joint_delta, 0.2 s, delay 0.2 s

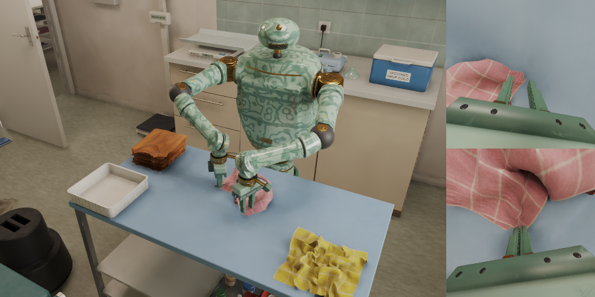R joints 97 17 -113 90 -113 79 -77, 479 -66 14, -2 0 -100, 80 61 -2, 2. L joints 86 17 -89 64 -130 99 87, 585 115 38, -1 0 -100, 94 -35 0, 30. Torso joints 300. Base. Camera 1613 611 1001, -74 -43 -52, -49 87 -2

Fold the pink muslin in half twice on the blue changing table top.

R497499499497498497502499 L487494521483478509651497
